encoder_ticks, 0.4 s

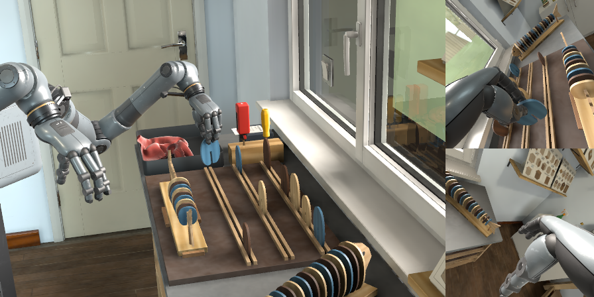R joints 80 61 -42 90 -111 92 -139, 605 -134 1209, 0 0 -100, 100 0 0, 96, tips 17 -13 122, 29 106 123, 6 107 125, -18 107 121. L joints -20 43 60 116 82 -93 -31, 337 586 1033, 14 -1 -99, -95 27 -13, 0, tips 17 -37 123, 24 -53 125, 6 -53 124, -13 -42 56. Torso joints 662. Base. Camera 1608 -946 1727, -58 73 -34, 79 61 -5
2960,2742,1571,3073,785,3095,466,96,17,-13,122,29,106,123,6,107,125,-18,107,121,1816,2540,2726,3368,2976,989,1694,0,17,-37,123,24,-53,125,6,-53,124,-13,-42,56,662,0,0,2048

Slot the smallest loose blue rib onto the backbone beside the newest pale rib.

2959,2742,1571,3073,785,3094,466,96,17,-13,122,29,106,124,6,107,125,-18,107,121,1739,2512,2727,3478,3169,931,1573,0,23,-73,104,22,-31,114,6,-38,114,-13,-41,57,662,0,0,2048
